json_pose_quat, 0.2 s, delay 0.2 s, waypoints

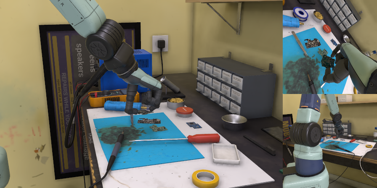R 301 376 67, 4 -5 -100, 45 89 -3, 24, tips 16 20 107, 17 73 108, 6 44 64, -10 42 58, -22 41 52. Camera 708 -296 357, -50 82 -28, 85 52 -1
{"arm": {"position": [0.301, 0.376, 0.067], "rotation": [0.026, 0.229, 0.973, -0.021], "gripper": 0.024, "thumb": [0.016, 0.020, 0.107], "index": [0.017, 0.073, 0.108], "middle": [0.006, 0.044, 0.064], "ring": [-0.010, 0.042, 0.058], "little": [-0.022, 0.041, 0.052]}}

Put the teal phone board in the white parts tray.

{"arm": {"position": [0.390, 0.375, 0.073], "rotation": [0.076, 0.069, 0.995, 0.013], "gripper": 0.009, "thumb": [0.016, 0.022, 0.106], "index": [0.017, 0.069, 0.107], "ring": [-0.011, 0.042, 0.057], "little": [-0.021, 0.041, 0.052]}}
